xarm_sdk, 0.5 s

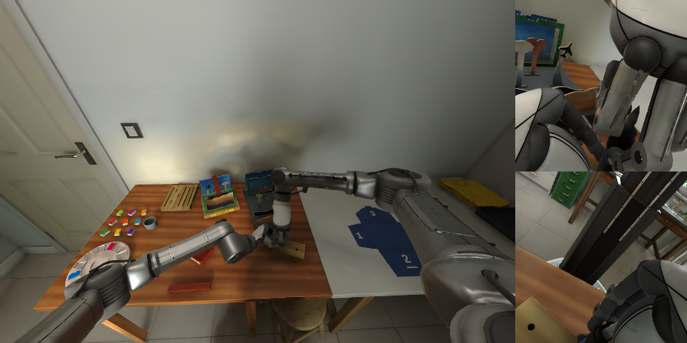R 522 -197 117, 0 0 -100, -94 34 0, 15, tips 16 35 134, 25 66 135, 7 67 135, -11 44 68. L 522 -191 73, -20 -76 -61, -97 26 0, 3, tips 17 -38 133, 18 -65 134, 7 -48 68, -12 -47 60. Base. Camera 143 -17 726, 79 -16 -59, -19 -98 0
right.set_servo_cartesian([522.3, -196.5, 116.8, 179.8, -0.3, -110.0])
right.set_gripper_position(124)
right.move_thumb(16.1, 35.4, 134.0)
right.move_index(25.2, 66.5, 135.3)
right.move_middle(6.7, 67.1, 135.2)
right.move_ring(-10.7, 43.6, 67.6)
left.set_servo_cartesian([522.1, -191.0, 73.2, -180.0, -52.1, -104.9])
left.set_gripper_position(23)
left.move_thumb(16.6, -37.7, 132.7)
left.move_index(18.2, -65.2, 134.2)
left.move_middle(6.9, -48.3, 67.9)
left.move_ring(-11.6, -46.9, 60.2)
base.move(0.0, 0.0, 0.0)

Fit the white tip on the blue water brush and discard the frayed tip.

right.set_servo_cartesian([520.1, -199.0, 116.6, 179.9, -0.1, -172.8])
right.set_gripper_position(1)
right.move_thumb(17.1, 50.1, 128.8)
right.move_index(24.2, 58.6, 132.9)
right.move_middle(6.8, 60.4, 132.5)
right.move_ring(-10.7, 44.8, 61.5)
left.set_servo_cartesian([521.9, -191.5, 73.2, -179.9, -52.0, -104.9])
left.set_gripper_position(0)
left.move_thumb(17.6, -73.6, 114.7)
left.move_index(24.0, -27.9, 112.9)
left.move_middle(6.8, -48.4, 67.8)
left.move_ring(-11.6, -47.0, 60.2)
base.move(0.1, 0.1, 0.0)
